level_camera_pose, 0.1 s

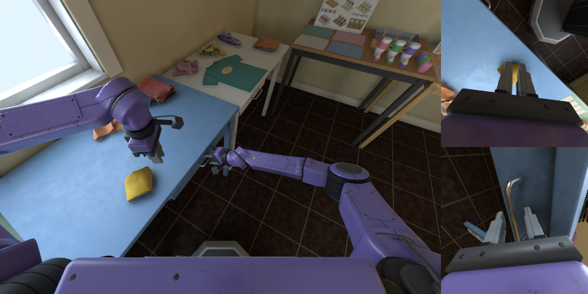R -55 690 428, -66 64 40, -55 -77 33, 38. L -191 425 267, 0 100 0, 1 0 -100, 14. Base. Head 0 54. Camera 1437, 0 81 58, 100 0 0
R486673357434564540445423533038 L452606317500600500501500400014 B500500500 E500500

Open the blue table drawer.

R486673357434564540445423533000
